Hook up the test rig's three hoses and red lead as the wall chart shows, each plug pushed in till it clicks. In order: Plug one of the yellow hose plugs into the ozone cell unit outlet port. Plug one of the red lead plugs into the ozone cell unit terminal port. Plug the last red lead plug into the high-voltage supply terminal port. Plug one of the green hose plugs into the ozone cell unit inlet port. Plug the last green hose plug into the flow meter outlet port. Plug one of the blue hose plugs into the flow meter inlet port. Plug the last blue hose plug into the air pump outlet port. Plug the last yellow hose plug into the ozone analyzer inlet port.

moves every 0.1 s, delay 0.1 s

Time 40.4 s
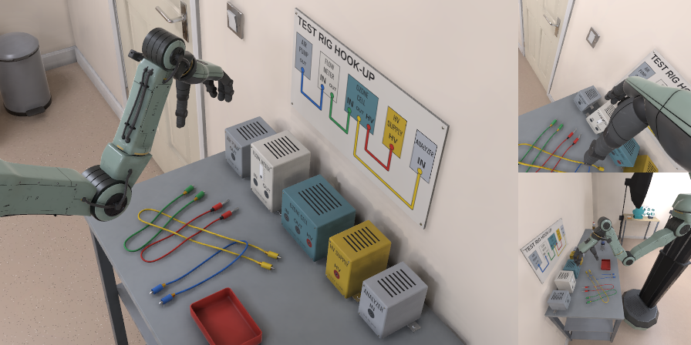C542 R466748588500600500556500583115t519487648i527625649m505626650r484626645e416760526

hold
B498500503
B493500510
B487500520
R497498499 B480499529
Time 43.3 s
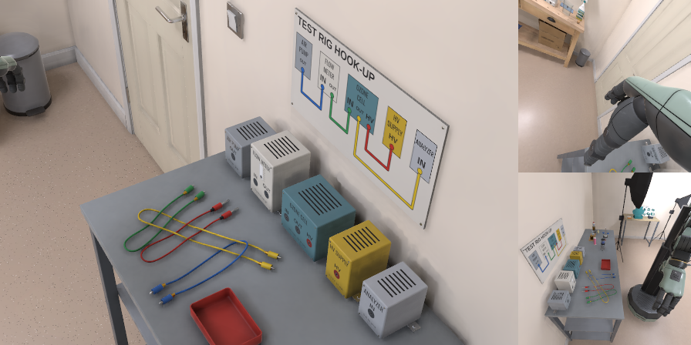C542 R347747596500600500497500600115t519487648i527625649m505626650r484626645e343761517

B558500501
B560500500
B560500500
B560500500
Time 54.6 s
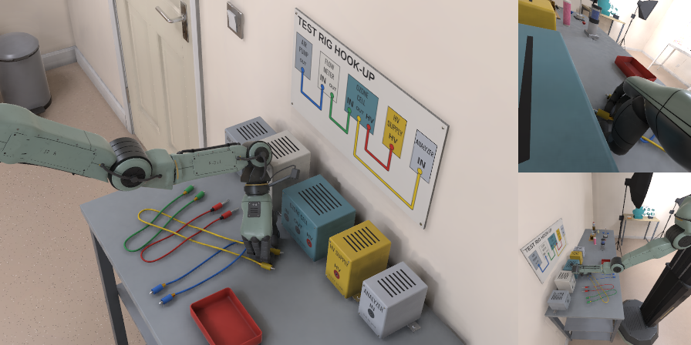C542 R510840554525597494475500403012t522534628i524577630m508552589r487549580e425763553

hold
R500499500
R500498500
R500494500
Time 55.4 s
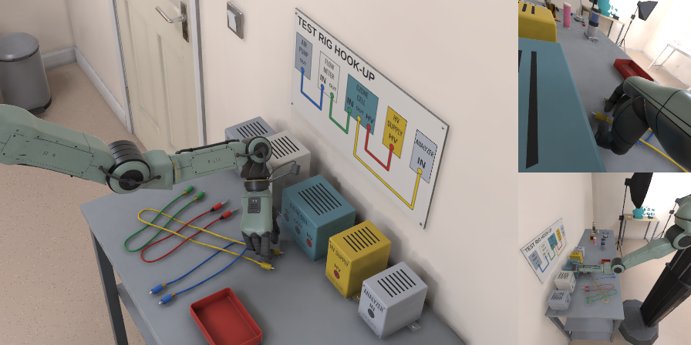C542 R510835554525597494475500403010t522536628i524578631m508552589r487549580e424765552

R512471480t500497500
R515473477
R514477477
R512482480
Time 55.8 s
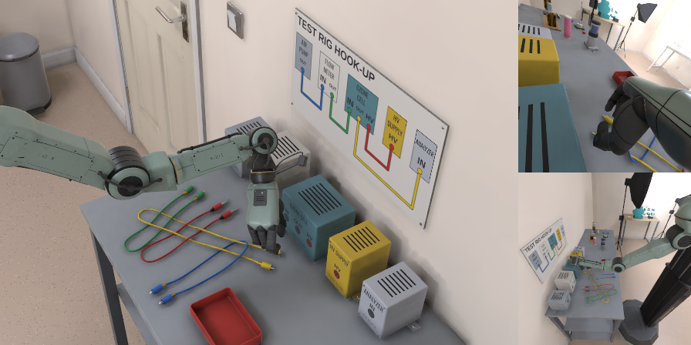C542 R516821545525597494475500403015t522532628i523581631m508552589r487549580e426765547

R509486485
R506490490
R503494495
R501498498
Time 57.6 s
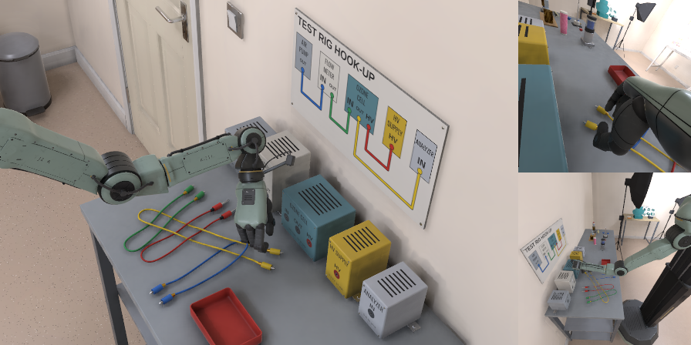C542 R506830554525597493475500403015t522532628i523581631m508552589r487549580e418771550

R496508505
hold
hold
hold
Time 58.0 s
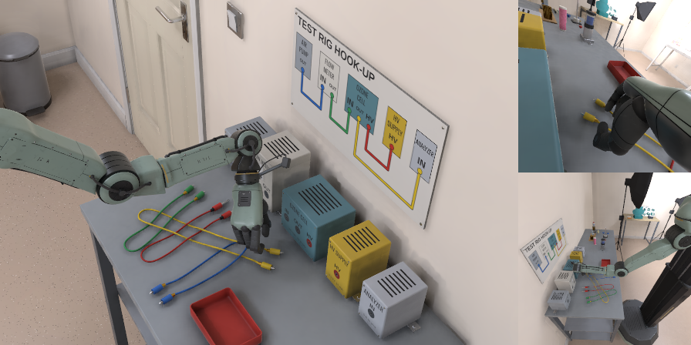C542 R505832555525597493475500403015t522532628i523581631m508552589r487549580e417771551

hold
R505503499
R509507498
R511510498
R511511497
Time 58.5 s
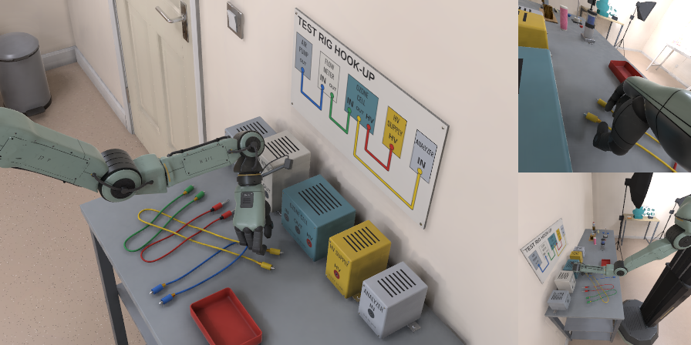C542 R507834554525597493475500403015t522532628i523581631m508552589r487549580e421768551

R509510498
R506509498t500501500i500498500
R503508499t500503500
R501507500t500505499i501495498m500500499r500500499
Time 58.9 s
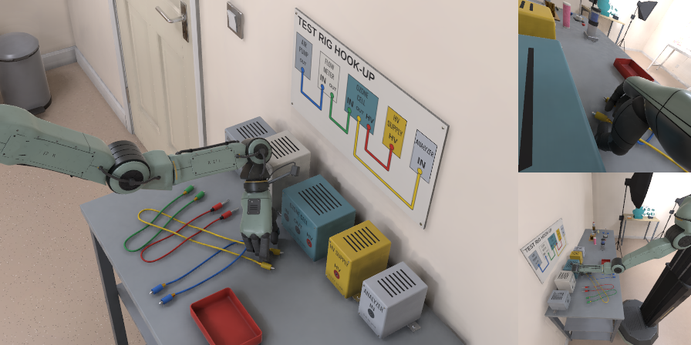C542 R510838554525597493475500403015t522532628i523580631m508552589r487549580e424764552

R500506501t500501500i500499500m500500501r500499500
R499505500t500502500i501496500m500500501
R499503500t500502501i500496501m500500501
hold
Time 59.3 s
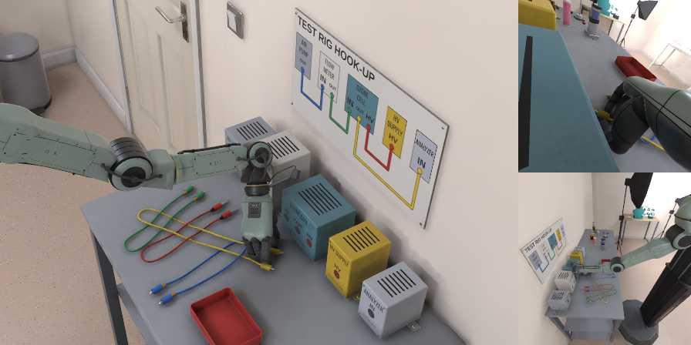C542 R511840554525597493475500403010t522536628i524577630m508552590r487548580e425763553

Rt499503500i500495500
Ri501495500
Rt500503500i501495500
Ri501495500
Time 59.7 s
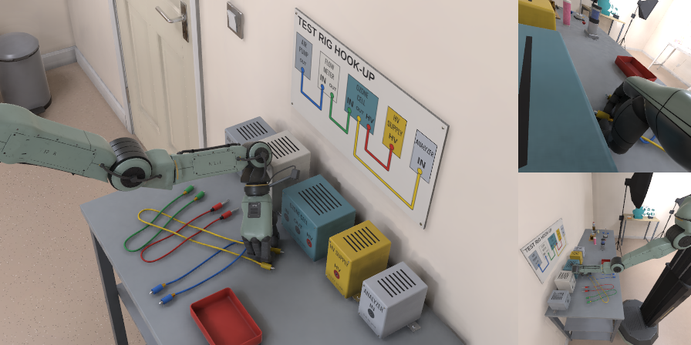C542 R511840554525597494475500403003t522539628i524570630m508552590r487548580e425763553

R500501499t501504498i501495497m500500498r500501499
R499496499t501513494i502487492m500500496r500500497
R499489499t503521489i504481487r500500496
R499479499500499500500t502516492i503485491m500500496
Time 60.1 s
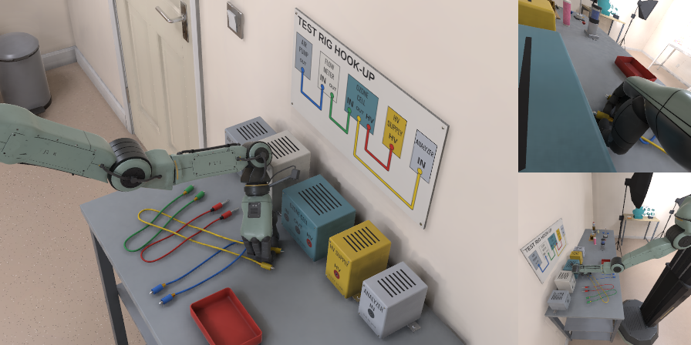C542 R510840553525597494475500403001t523540628i525568630m508552588r487548579e425763552

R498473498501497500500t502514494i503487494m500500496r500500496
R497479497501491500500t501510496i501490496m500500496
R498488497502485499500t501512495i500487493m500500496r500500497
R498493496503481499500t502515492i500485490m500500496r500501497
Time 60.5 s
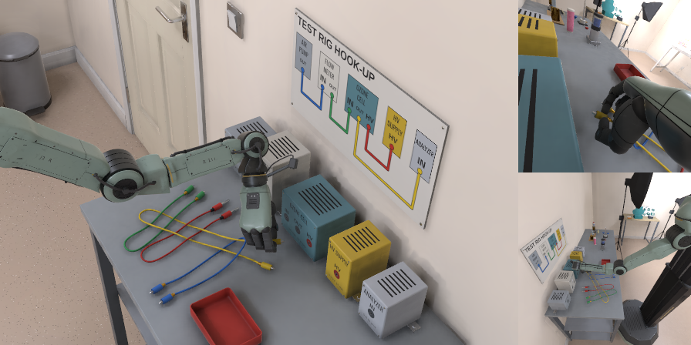C542 R510830553526597498485502401000t523541628i526568631m508552583r487548574e416773548

R498496495503475500500t502517491i503483489m500500496r500501497
R498499495503472500500t503520489i505481487m500500496r500501497
R497501496503474500500t503521489i505480486m500501497r500501497
R498501497503477500500t502523488i504478485
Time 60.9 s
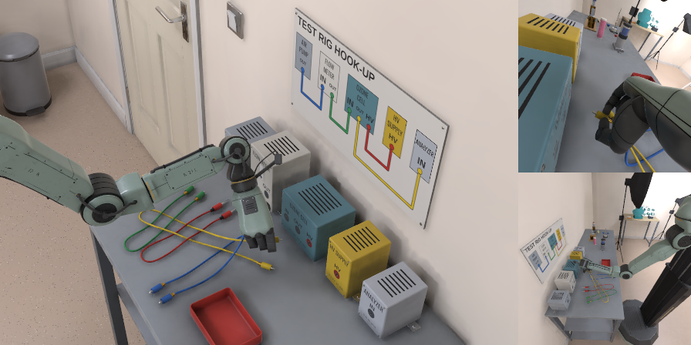C542 R509828552524596512522507403000t523541628i524568631m508553577r487549570e405784539

R499501497502481500500t502521490i504479487m500501498r499501498
R500500498502486500500t503521489i505479486m500501499r499502499
R500500499501491500500t502520489
R499500499501495500500t501516492i503482489m500501499r500502498
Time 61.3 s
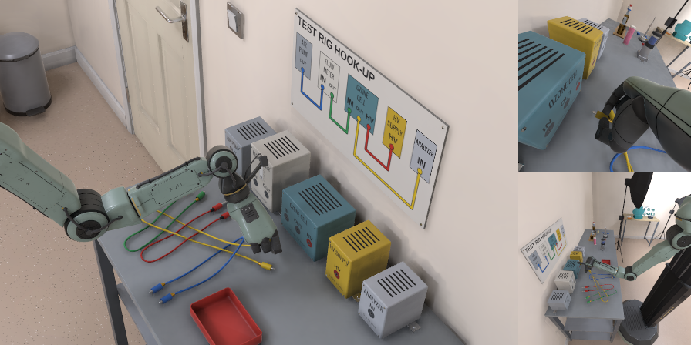C542 R508828551519596521546510412000t523542629i525568632m508554575r486551568e400788535

Rt501512494i503486492m500501498
Rt501510495i503488493m500500499
R501500500500500500500
Rm500499501r500500501
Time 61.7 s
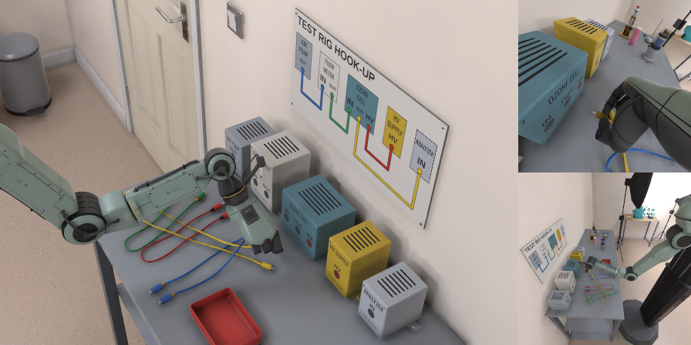C542 R508829551518596522549510413001t523542629i526568632m508555574r486553566e399788534

R500499500
hold
hold
hold
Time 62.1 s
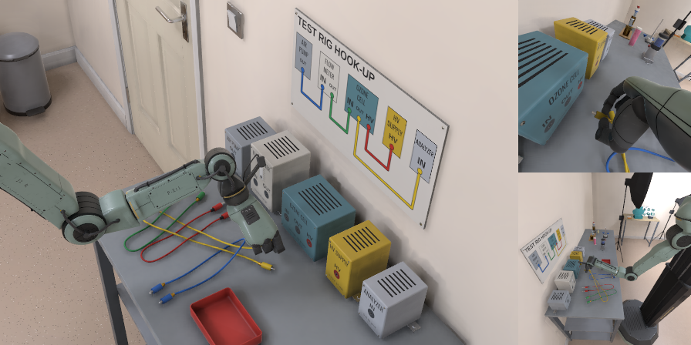C542 R508829551518596522549510413000t523542629i527568632m508554575r486553567e399788534

hold
hold
R500500500
hold
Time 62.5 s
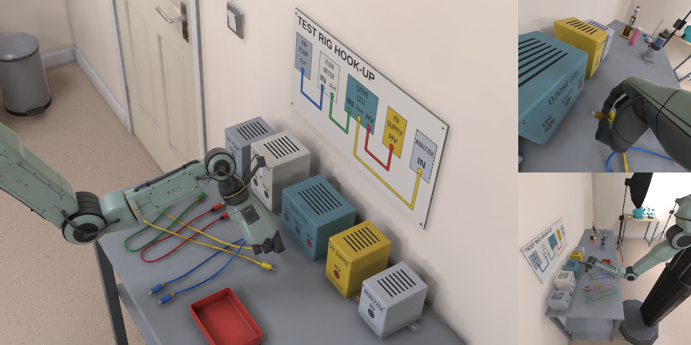C542 R508829551518596522549510413000t523541629i527568632m508554575r486553567e399788534

hold
hold
R505500503499501501500
R511501507499502503500
R516501510499503504500t502512494i500487492m500500501r500499500
